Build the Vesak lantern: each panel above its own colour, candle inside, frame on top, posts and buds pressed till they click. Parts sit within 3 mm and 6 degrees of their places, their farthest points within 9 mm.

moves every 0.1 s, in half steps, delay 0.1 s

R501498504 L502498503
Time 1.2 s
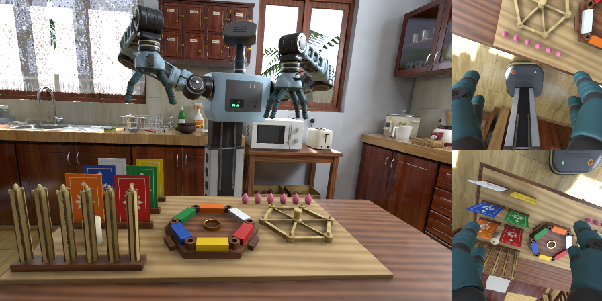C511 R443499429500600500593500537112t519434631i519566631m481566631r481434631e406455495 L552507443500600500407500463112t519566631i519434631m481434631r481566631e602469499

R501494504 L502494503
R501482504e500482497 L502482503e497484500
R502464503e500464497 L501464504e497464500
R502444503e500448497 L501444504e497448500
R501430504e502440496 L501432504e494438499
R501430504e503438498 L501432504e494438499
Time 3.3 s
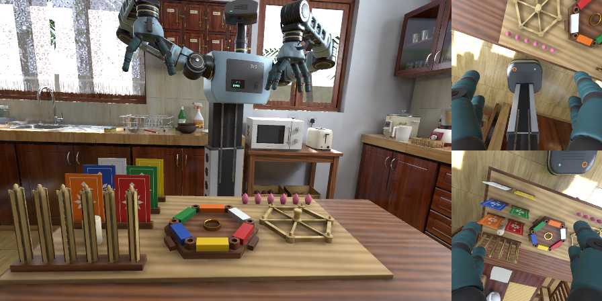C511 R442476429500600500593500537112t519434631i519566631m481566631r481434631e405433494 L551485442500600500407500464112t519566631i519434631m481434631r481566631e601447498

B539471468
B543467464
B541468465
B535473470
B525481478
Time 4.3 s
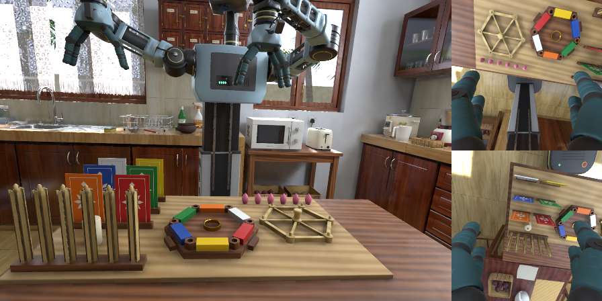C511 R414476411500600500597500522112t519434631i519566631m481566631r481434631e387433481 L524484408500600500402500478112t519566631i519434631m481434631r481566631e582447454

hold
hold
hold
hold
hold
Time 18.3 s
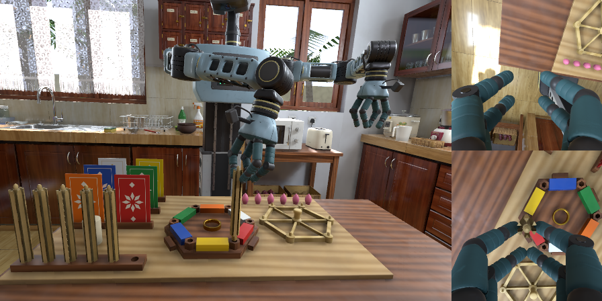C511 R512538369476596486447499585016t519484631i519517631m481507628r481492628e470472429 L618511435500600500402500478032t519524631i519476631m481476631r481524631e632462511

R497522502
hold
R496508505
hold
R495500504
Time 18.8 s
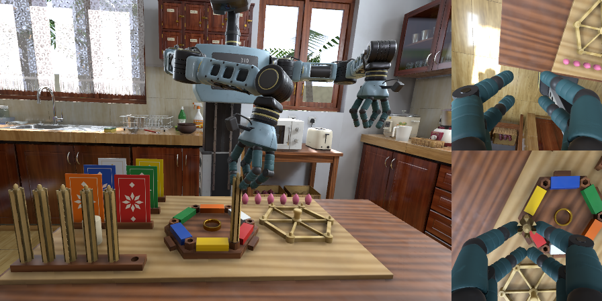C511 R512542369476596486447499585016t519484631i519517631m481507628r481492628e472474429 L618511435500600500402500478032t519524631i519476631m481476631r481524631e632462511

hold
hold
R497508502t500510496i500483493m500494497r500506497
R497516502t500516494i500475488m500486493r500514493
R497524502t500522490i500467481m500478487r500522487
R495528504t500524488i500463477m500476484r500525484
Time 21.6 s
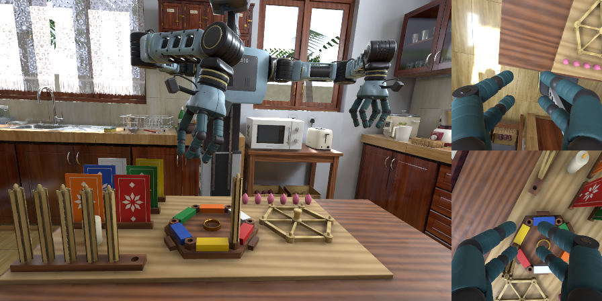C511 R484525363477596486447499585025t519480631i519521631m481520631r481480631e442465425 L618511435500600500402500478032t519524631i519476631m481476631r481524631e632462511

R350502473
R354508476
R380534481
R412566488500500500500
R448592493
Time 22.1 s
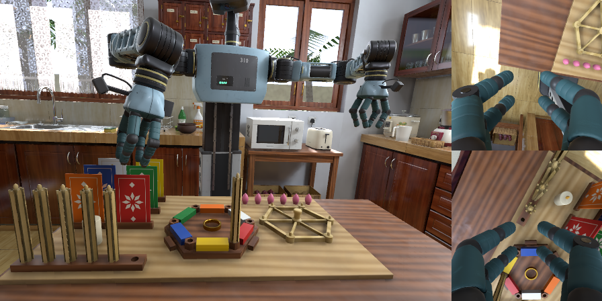C511 R454528357478597487446499584026t518479631i519521631m481521631r481480631e425466429 L618511435500600500402500478032t519524631i519476631m481476631r481524631e632462511

R476600498
R491588501
R498568504
R498540504
hold
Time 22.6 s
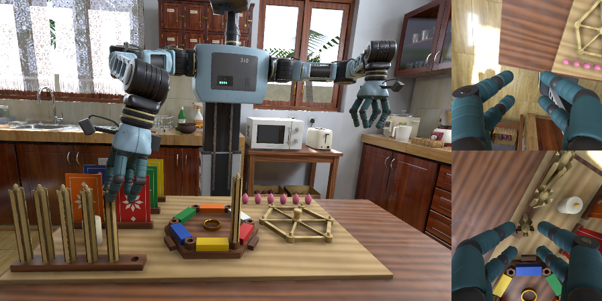C511 R449545356478597487446499584026t518479631i519521631m481521631r481480631e426473429 L618511435500600500402500478032t519524631i519476631m481476631r481524631e632462511

hold
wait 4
R501498502
hold
hold
hold
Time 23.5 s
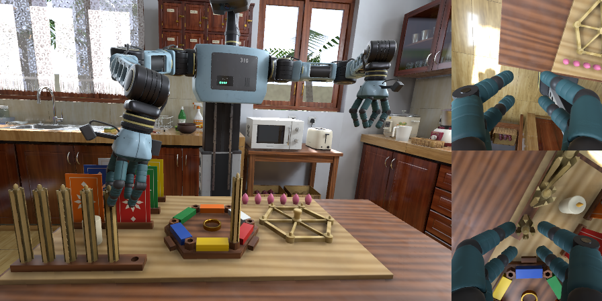C511 R449547356478597487446499584026t518479631i519521631m481521631r481480631e427474429 L618511435500600500402500478032t519524631i519476631m481476631r481524631e632462511

R500500503
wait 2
R500500503499500498500t500509500i500491500m500495500r500509500
hold
Rt500504500i500496500r500504500
Rt500498500i500501500m500495500r500504500
Rm500495500
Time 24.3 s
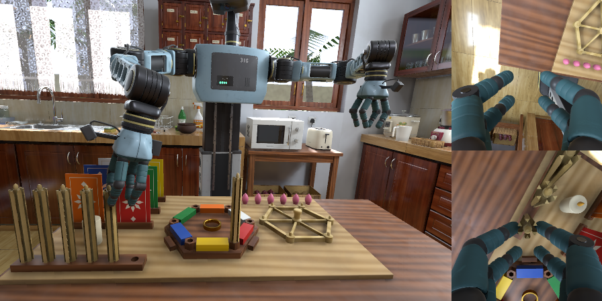C511 R450547356478597486446500584018t518484631i519518632m481517631r481486631e426474429 L618511435500600500402500478032t519524631i519476631m481476631r481524631e632462511

Rt500501499i500498499m500499500r500499500
Rt500507498i500490497m500494498r500506498
R498496504t500512496i500483494m500488494r500513494
R498482504t500514495i500479491m500483492r500517492
R497462502m500487493
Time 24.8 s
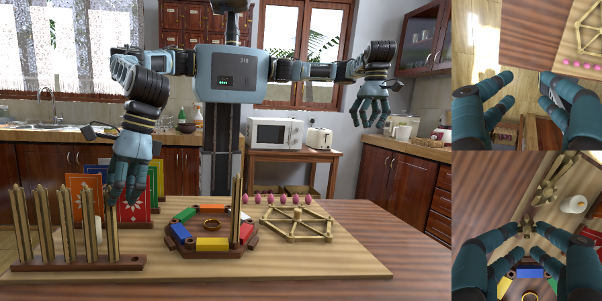C511 R450547356478597486446500584016t518484631i519517631m481510629r481492629e426474429 L618511435500600500402500478032t519524631i519476631m481476631r481524631e632462511

R498434501i500479491m500490495
R501412504
R517396510
R540394521
R573418536500500500500
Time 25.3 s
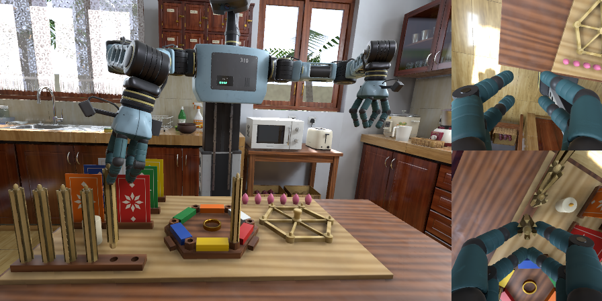C511 R450534356478597486446500584015t518485630i519516631m481506628r481495628e423469430 L618511435500600500402500478032t519524631i519476631m481476631r481524631e632462511

R601450550
R622478559
R630492563
R634498566
R634500566e570498481
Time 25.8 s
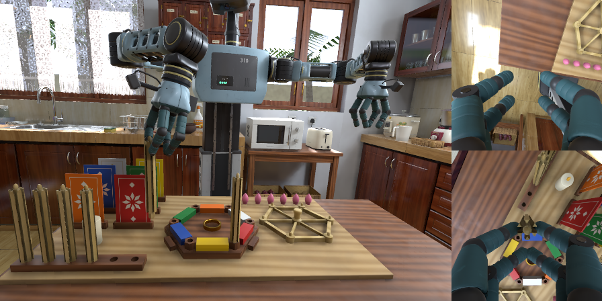C511 R467524364478597485446500584015t518485630i519516631m481506628r481495628e427465428 L618511435500600500402500478032t519524631i519476631m481476631r481524631e632462511

R634500566
R631498565501500502500
R633498567
R631500565
R633500564
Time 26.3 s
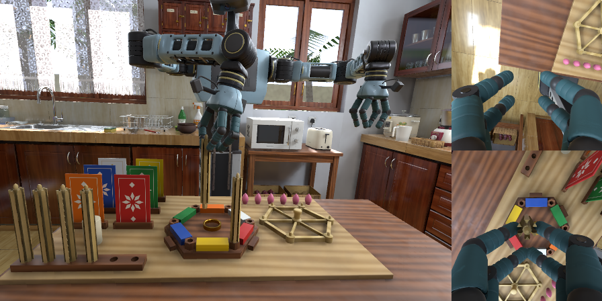C511 R494524377477596486446500584015t518485630i519516631m481506628r481495628e443465425 L618511435500600500402500478032t519524631i519476631m481476631r481524631e632462511

R628504563
R606526554
R579550541
R545564524
R519564513
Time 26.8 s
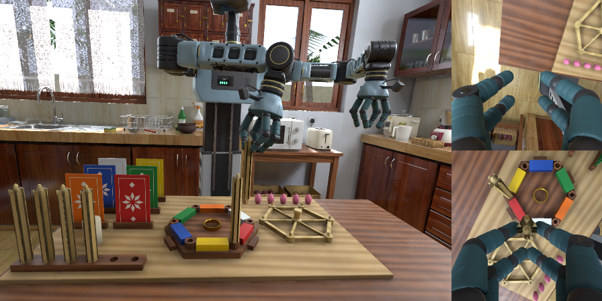C511 R519526389477596486446499584015t518485630i519516631m481506628r481495628e462468426 L618511435500600500402500478032t519524631i519476631m481476631r481524631e632462511

R505544506
R498524504
R497508502
hold
hold
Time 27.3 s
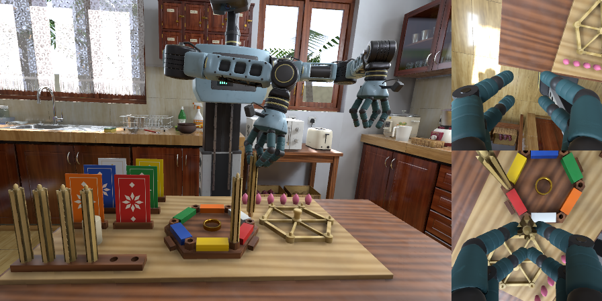C511 R524536391477596486446499584015t518485630i519516631m481506628r481495628e465472427 L618511435500600500402500478032t519524631i519476631m481476631r481524631e632462511

hold
hold
hold
R496498501
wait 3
R497504502
R497510502
R497514502
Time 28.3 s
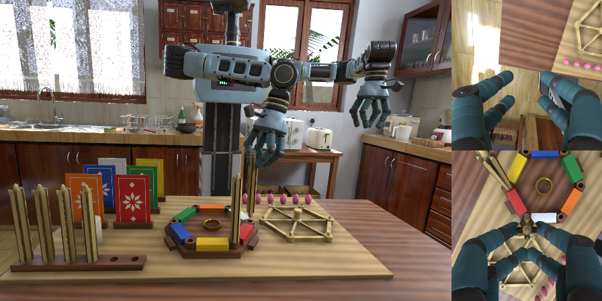C511 R524536391477596486446499584015t518485630i519516631m481506628r481495628e465472427 L618511435500600500402500478032t519524631i519476631m481476631r481524631e632462511

R497516502
R497518502
R497520502500502500500
R497522502
R497522502
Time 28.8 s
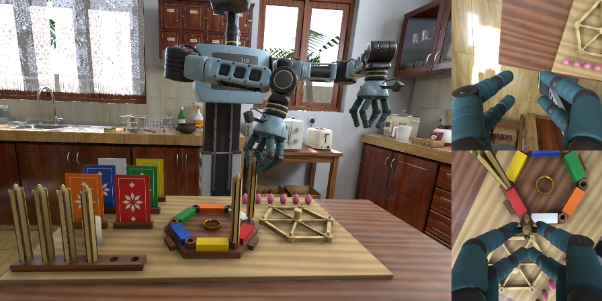C511 R523540391477596486446499584015t518485630i519516631m481506628r481495628e466473428 L618511435500600500402500478032t519524631i519476631m481476631r481524631e632462511

hold
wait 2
R497500502
hold
hold
R497508502t500520491i500469483m500480488r500520488
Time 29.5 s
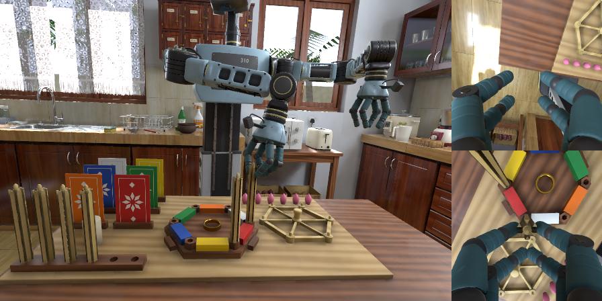C511 R523543391477596486446499584015t518485630i519516631m481506628r481495628e466475428 L618511435500600500402500478032t519524631i519476631m481476631r481524631e632462511

R497516502t500530483i500457469m500468475r500532475
R497524502t500530482i500456467m500467473r500533473
R496528501
R496528501
hold
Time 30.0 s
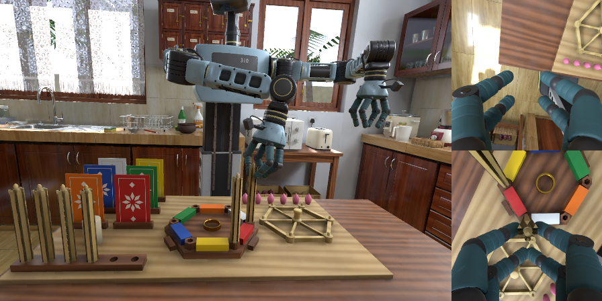C511 R523544391477596486446500584013t518486629i519516630m481506627r481496627e467475428 L618511436500600500402500478032t519524631i519476631m481476631r481524631e632462510

hold
hold
R496520501503500498500
hold
hold
hold
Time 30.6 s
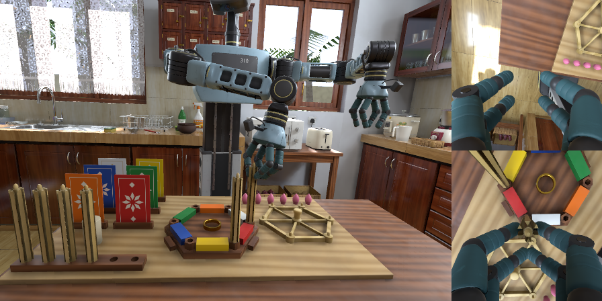C511 R523544391476596485446499584013t518487629i519516631m481506627r481496627e468476429 L618511436500600500402500478032t519524631i519476631m481476631r481524631e632462510

R497512502t500516493i500474487m500481488r500518488
R497506502t500500501i500499500m500499500r500499500
R497500502t500498500i500502500m500502500r500498500
R497494502t500496500i500504500m500504500r500496500
R495478504
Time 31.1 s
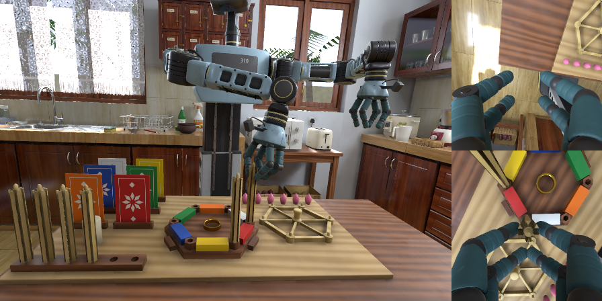C511 R524545391476596486446499584016t519485630i519518631m481506628r481494628e468476429 L618511435500600500402500478032t519524631i519476631m481476631r481524631e632462510

R495460504
R496434505i500500499m500506501r500493501
R493414500t500499501i500499500m500507502r500492502
R471408491
R443418480t500498501i500500501m500506502r500494502
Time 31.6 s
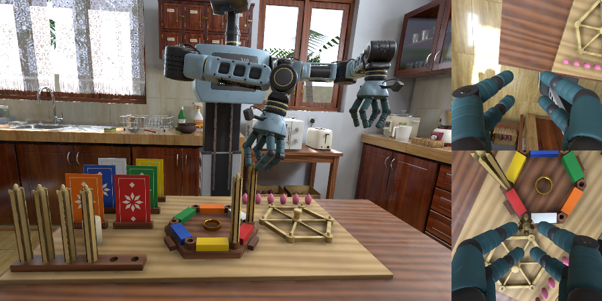C511 R523536391477596486446499584022t519482629i519520630m481513628r481488628e465472427 L618511435500600500402500478032t519524631i519476631m481476631r481524631e632462511

R410444464t500498501m500505502r500495502
R384470456i500501500m500504501r500496501
R370488451m500503501r500497501
R366496449500500500500
R364498448
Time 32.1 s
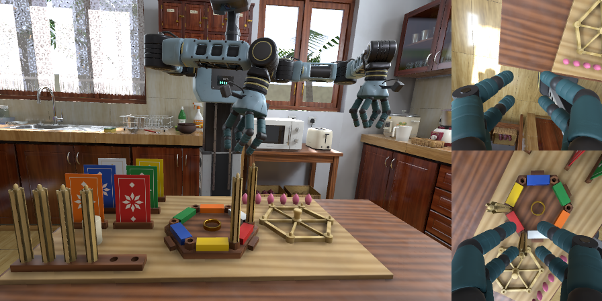C511 R507525384477597487446499584025t519480631i519521631m481519631r481481631e450466424 L618511435500600500402500478032t519524631i519476631m481476631r481524631e632462511

R364500448m500501500r500499500
R364500448
R364500448500500500500t500499500r500499500
R364498448
R364498448
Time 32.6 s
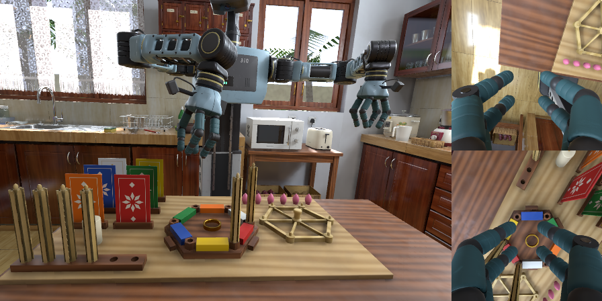C511 R480525373478597487446499584025t519479631i519521631m481521631r481479631e431465427 L618511435500600500402500478032t519524631i519476631m481476631r481524631e632462511

R364498448
R365500447
R366504449
R373512451
R399540463497498500500
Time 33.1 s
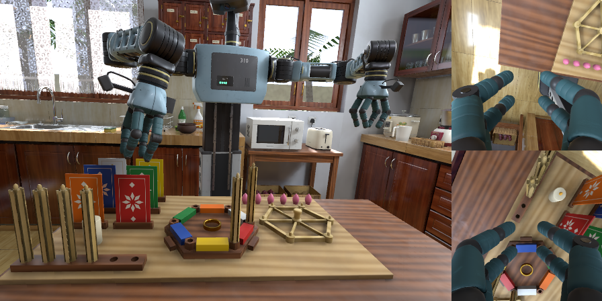C511 R456525362478597487446499584026t519479631i519521631m481521631r481479631e420465431 L618511435500600500402500478032t519524631i519476631m481476631r481524631e632462511

R430570475
R462592488
R485596496498500501500
R496584501
R500564503
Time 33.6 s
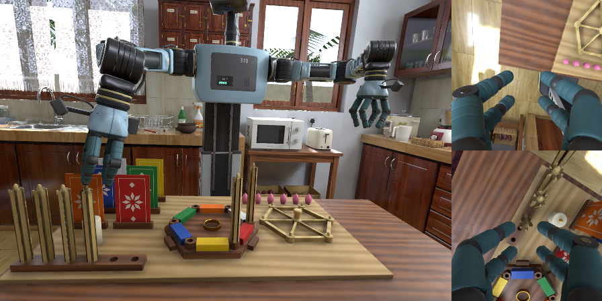C511 R439538355479597486446500584026t519479631i519521631m481521631r481479631e419470432 L618511435500600500402500478032t519524631i519476631m481476631r481524631e632462511

R501538504
R501518504
hold
hold
hold
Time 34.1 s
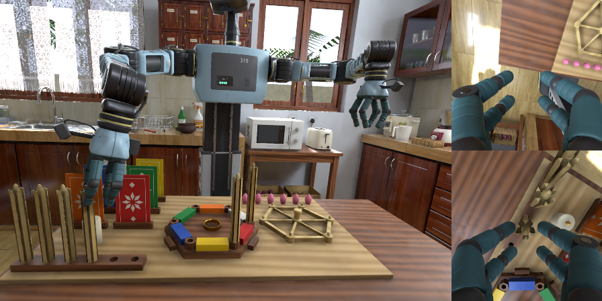C511 R439547356478597486446500584026t519479631i519521631m481521631r481479631e421473431 L618511435500600500402500478032t519524631i519476631m481476631r481524631e632462511

hold
hold
hold
R502498503
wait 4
R497500502t500505500i500496500m500495500r500504500
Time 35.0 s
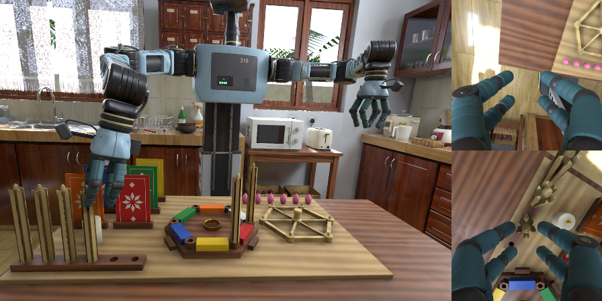C511 R439547356478597486446500584026t519479631i519521631m481521631r481479631e421474431 L618511435500600500402500478032t519524631i519476631m481476631r481524631e632462511

Rt500510500
Rt500505500i500496500r500504500
Ri500499500m500495500r500504500
Rt500498500i500500499m500495500r500504500
Ri500500499r500504500
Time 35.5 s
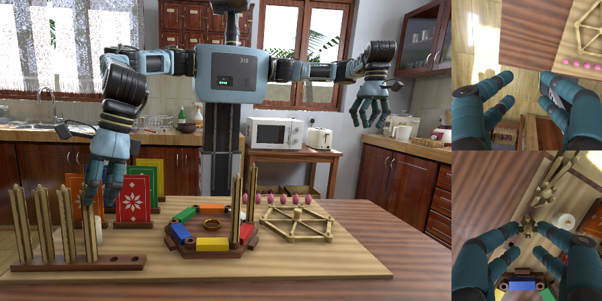C511 R439547356478597486446500584019t519484631i519519631m481515631r481484631e421474431 L618511435500600500402500478032t519524631i519476631m481476631r481524631e632462511

Rt500503499i500497499m500498499r500502499
R500496503t500507498i500490498m500493497r500507497
R500482503t500511496i500484495m500487494r500513494
R498462501i500486495m500490495r500511495
R498436501i500485495m500493497
R501414504m500494498r500506498
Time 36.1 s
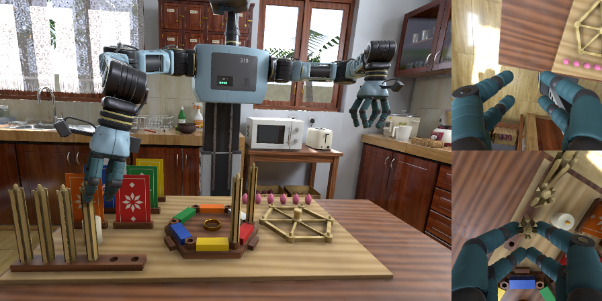C511 R439545355478597486446500584016t519485631i519517631m481506628r481493628e420473432 L618511435500600500402500478032t519524631i519476631m481476631r481524631e632462511

R513398515t500510497
R530394528t500510496i500483493m500493496r500507497
R560418548t500512496i500481493m500491496r500509496
R584448568t500512495i500480492m500490495r500510495
R602476582e500490500
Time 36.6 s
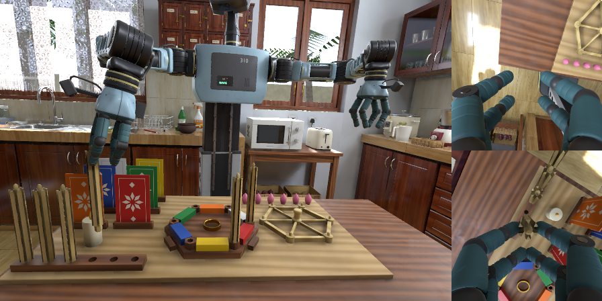C511 R443527359478597486446500584015t519486631i519517631m481505628r481493628e416466433 L618511435500600500402500478032t519524631i519476631m481476631r481524631e632462511

R610490590e511492492
R614498592 Le502494496
R614500595
R614500595
R615502594503500500500
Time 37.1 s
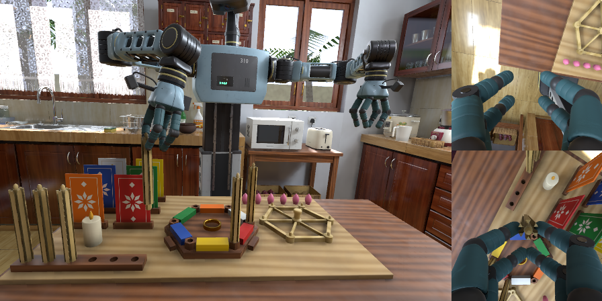C511 R462524374478596485446500584015t519486630i519517631m481505628r481494628e417463432 L618511435500600500402500478032t519524631i519476631m481476631r481524631e632461511

R615502594
R614502592
R614502592
R614500592
R613500594
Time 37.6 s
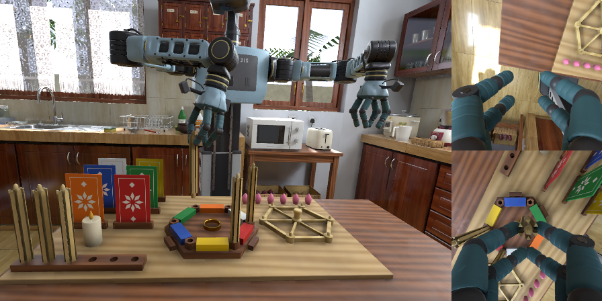C511 R488524394477596486446499584015t519486630i519517631m481505628r481494628e428464428 L618511435500600500402500478032t519524631i519476631m481476631r481524631e632461511

R608506590
R587528575
R566552556502500499500
R536566533
R515562517
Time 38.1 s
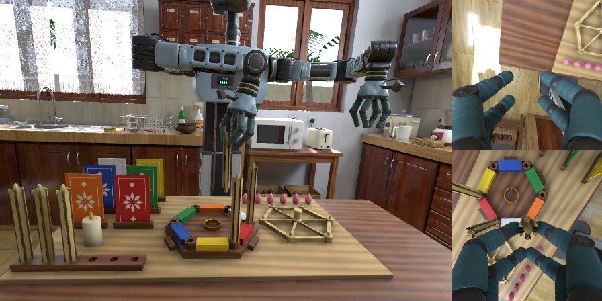C511 R507526409477596486446499584015t519486630i519517631m481505628r481494628e444468425 L618511435500600500402500478032t519524631i519476631m481476631r481524631e632461511

R502544506
hold
Ri500480491
hold
hold
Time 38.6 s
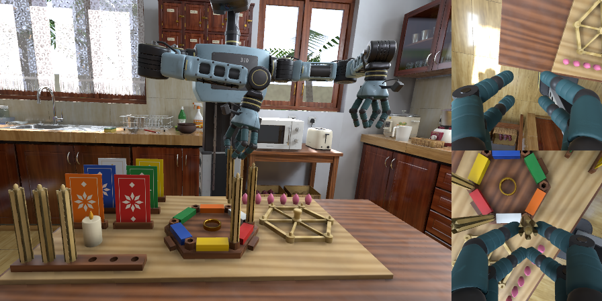C511 R510536412477596487446498584015t519486630i519517631m481505628r481494628e447472425 L618511435500600500402500478032t519524631i519476631m481476631r481524631e632461511

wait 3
R496500501
hold
hold
R497502502501500502500
R497506500502500503500
R497512500
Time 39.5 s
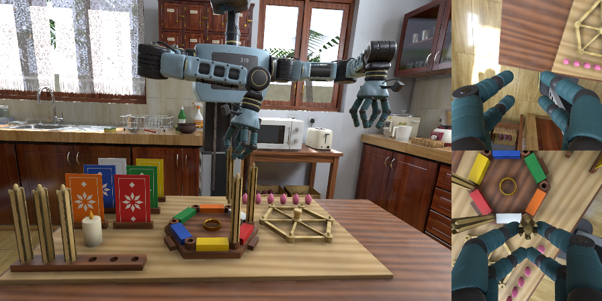C511 R510536412477596487446499584015t519486630i519517631m481505628r481494628e446472425 L618511435500600500402500478032t519524631i519476631m481476631r481524631e632461511

R498516501
R498518501
R498520501
R497522502
R497522502
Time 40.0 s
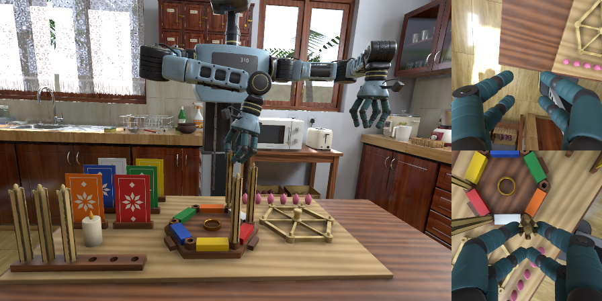C511 R510539412476596488446497584015t519486630i519517631m481505628r481494628e448473425 L618511435500600500402500478032t519524631i519476631m481476631r481524631e632461511

R497516502
hold
Rt500511496i500479491
hold
hold
R498508501t500519491i500468482m500480487r500521487
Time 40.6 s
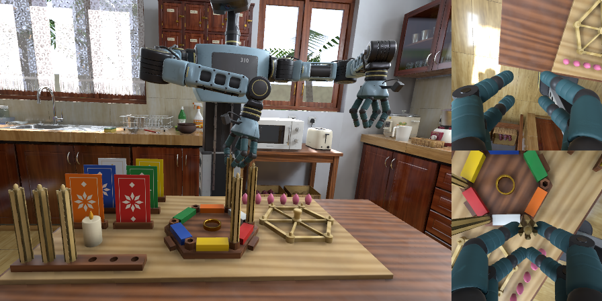C511 R510542412476596488446497584015t519485631i519517631m481505628r481494628e448475426 L618511435500600500402500478032t519524631i519476631m481476631r481524631e632461511

R498516501t500529484i500457468m500468474r500532475
R497524502t500529483i500457467m500468473r500533474
R497528502t500529483i500457467m500468473r500532474
R496526501m500468473r500532473
Rt500530482i500458469
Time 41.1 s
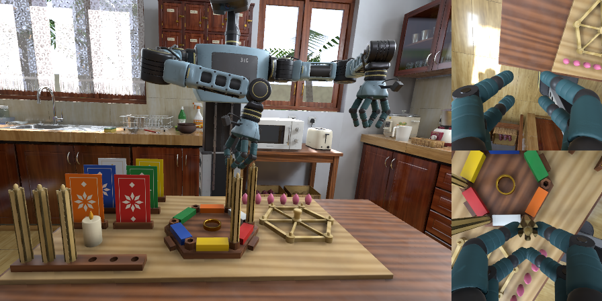C511 R510544412475596487446498584013t519487630i519516630m481504627r481495627e449475426 L618511436500600500402500478032t519524631i519476631m481476631r481524631e632461510

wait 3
R495518504
R495514504t500515493i500474488m500482488r500518489
R495508504t500500501i500499500m500499500r500499500
R495502504t500498500i500502500m500502500r500498500
R495496504t500496500i500504500m500504500r500496500
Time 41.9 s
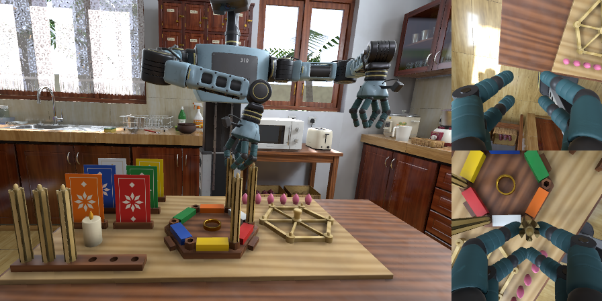C511 R510544412475596487445497584015t519487629i519518630m481505628r481494628e449476426 L618511435500600500402500478032t519524631i519476631m481476631r481524631e632461510

R497480502
R497464502
R498442504i500499500m500504501r500496501
R497414502t500499501m500508502r500493502
R480404490
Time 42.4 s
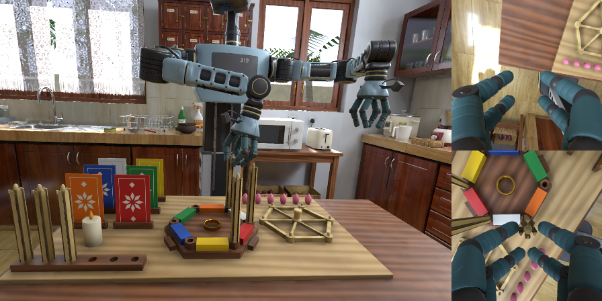C511 R510540412476596488446497584022t519483629i519521630m481509628r481490628e448474426 L618511435500600500402500478032t519524631i519476631m481476631r481524631e632461511

R449416468t499498501m500507502r500493502
R417442447t499498501i500500501m500506501
R392468430t499497501m500505501r500496501
R379486422t500498501i500501500r500497501
R374494419m500502501
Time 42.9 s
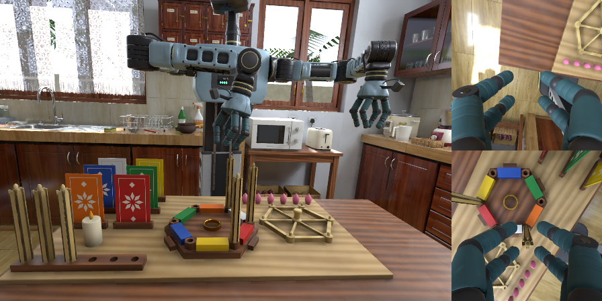C511 R502526406476596488446497584023t519481630i519520631m481518630r481482630e437467425 L618511435500600500402500478032t519524631i519476631m481476631r481524631e632461511

R374498419499500498500r500498501
R374500419
R374500419497500500500
R373500417
R373498417
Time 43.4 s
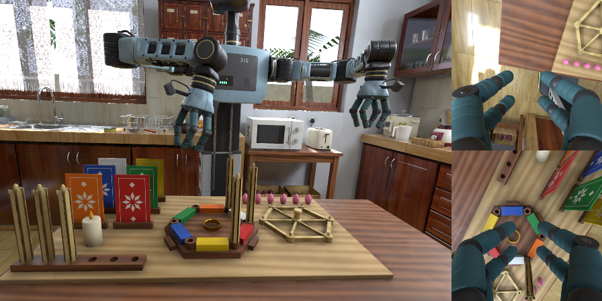C511 R475525387477597488446498584025t519479631i519521631m481521631r481479631e420465431 L618511435500600500402500478032t519524631i519476631m481476631r481524631e632461511

R373498417497500500500
R374498419
R374498419
R376500417497500500500
R376502417
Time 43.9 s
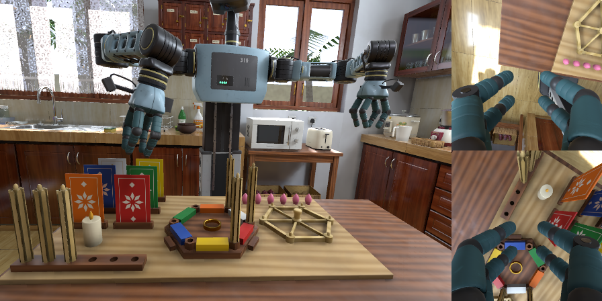C511 R450525370478597487446498584026t519479631i519521631m481521631r481479631e412464435 L618511435500600500402500478032t519524631i519476631m481476631r481524631e632461511

R390520427
R413552445
R444582467
R473598483
R489594495
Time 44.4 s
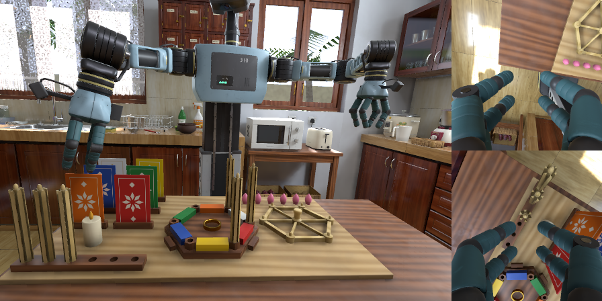C511 R430530357478597487446499584026t519479631i519521631m481521631r481479631e414467434 L618511435500600500402500478032t519524631i519476631m481476631r481524631e632461511

R500580500
R502554503497500500500
R502530503
hold
hold
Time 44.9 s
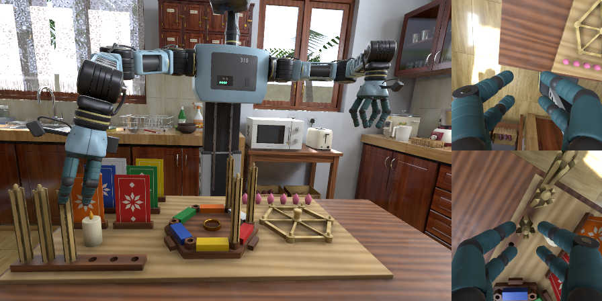C511 R428546355478597486446500584026t519479631i519521631m481521631r481479631e417473433 L618511435500600500402500478032t519524631i519476631m481476631r481524631e632461511

hold
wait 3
R502500503
hold
hold
R501498504
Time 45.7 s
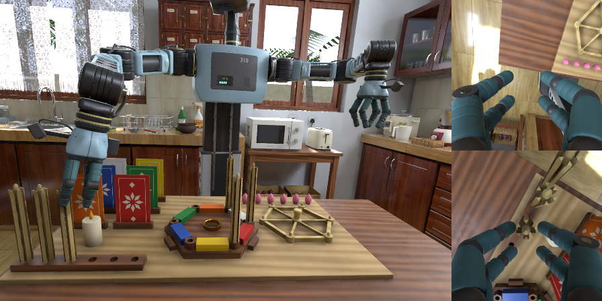C511 R428547355478597486446500584026t519479631i519521631m481521631r481479631e417473433 L618511435500600500402500478032t519524631i519476631m481476631r481524631e632461511

hold
hold
hold
R498500501t500505500i500490500m500495500r500505500
hold
R498500501t500505500i500496500m500495500r500506500
